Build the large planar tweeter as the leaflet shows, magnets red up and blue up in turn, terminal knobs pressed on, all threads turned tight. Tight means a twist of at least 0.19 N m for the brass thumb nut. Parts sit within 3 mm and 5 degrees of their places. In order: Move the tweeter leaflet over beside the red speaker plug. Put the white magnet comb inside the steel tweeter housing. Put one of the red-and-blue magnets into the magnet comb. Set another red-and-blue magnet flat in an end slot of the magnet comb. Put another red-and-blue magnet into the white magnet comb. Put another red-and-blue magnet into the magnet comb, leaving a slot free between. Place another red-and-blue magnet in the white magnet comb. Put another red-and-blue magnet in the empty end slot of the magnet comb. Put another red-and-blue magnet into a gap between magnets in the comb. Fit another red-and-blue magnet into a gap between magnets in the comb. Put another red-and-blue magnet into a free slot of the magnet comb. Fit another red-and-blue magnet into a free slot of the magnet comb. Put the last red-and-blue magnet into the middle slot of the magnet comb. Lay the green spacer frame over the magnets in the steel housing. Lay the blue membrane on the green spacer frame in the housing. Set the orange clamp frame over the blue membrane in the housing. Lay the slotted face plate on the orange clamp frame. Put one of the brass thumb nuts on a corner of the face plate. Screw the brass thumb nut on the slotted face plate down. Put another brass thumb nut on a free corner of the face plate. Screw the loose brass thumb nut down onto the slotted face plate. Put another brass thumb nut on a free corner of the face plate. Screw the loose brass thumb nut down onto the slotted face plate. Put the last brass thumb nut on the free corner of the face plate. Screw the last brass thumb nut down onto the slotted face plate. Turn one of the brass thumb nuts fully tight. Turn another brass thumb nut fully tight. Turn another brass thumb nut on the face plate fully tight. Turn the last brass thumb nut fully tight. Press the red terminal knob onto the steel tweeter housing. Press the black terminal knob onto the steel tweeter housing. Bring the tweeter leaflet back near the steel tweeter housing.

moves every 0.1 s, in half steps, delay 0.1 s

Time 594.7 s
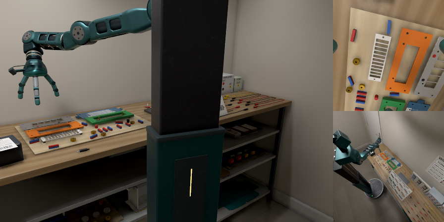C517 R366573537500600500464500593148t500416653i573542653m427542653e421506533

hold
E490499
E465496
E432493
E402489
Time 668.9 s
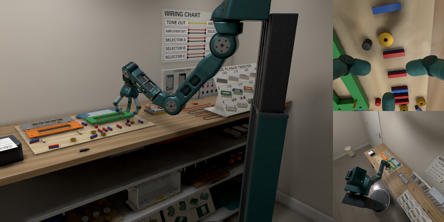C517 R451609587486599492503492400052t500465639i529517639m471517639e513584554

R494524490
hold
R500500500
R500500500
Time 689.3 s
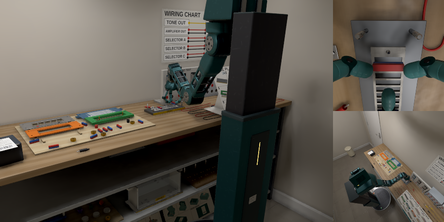C517 R513615673504600503512503401038t500469637i526515636m482510632e538585599

hold
hold
hold
R500506500
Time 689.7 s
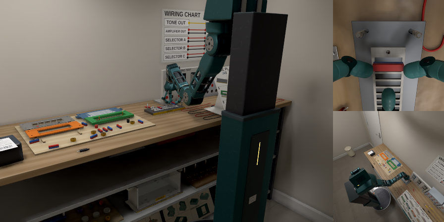C517 R513616673505600504512503401038t500469637i526515636m482510632e538585599

R500514500
R500516500
R501514501
R500508500
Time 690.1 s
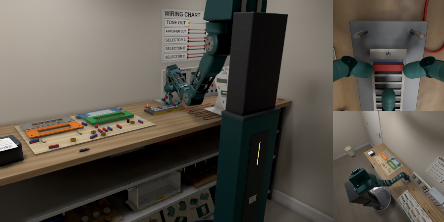C517 R513618673505600504512503401038t500469637i526515636m482510632e538586598

hold
R500500500
hold
hold
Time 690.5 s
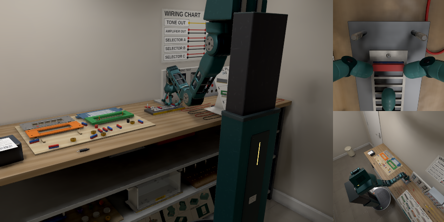C517 R513619673505600504512503401038t500469637i526515636m482510632e538586598

hold
R500502500
R500504500t500505497i493496496
Rt500502499i498499499
R500502500t500499501i501500500
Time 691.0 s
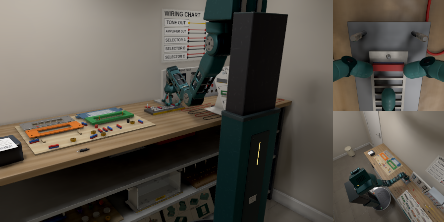C517 R513619673505600504512503401038t500469637i526515636m482510632e539586598

Rt500498502i501501500m499501500
Rt500498503i502501501m498501500
Rt500498503i503502503m492505503
Rt500499501m490506505
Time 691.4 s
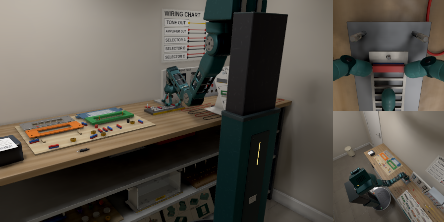C517 R513620673505600503512503401043t500467640i528516638m480512633e539586598

Rt500499499m491505505
hold
Rm498501502
R500498500m499501501
